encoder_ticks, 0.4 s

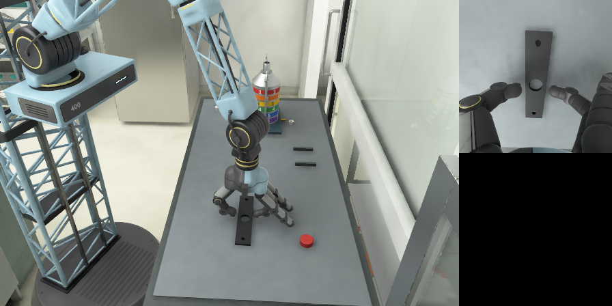R joints 0 50 -3 106 4 25 -25, 696 -26 26, -1 -1 -100, 94 34 -1, 47, tips 0 -36 158, 30 122 159, 0 34 160, -30 123 158. Torso joints 652. Base. Camera 1009 -757 787, -36 74 -57, 90 43 -1
2048,2612,2017,3252,2089,2337,1761,47,0,-36,158,30,122,159,0,34,160,-30,123,158,652,0,0,2048

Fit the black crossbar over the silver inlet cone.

2050,2625,2019,3250,2089,2325,1761,48,0,-36,158,30,126,156,0,34,160,-30,126,157,652,0,0,2048
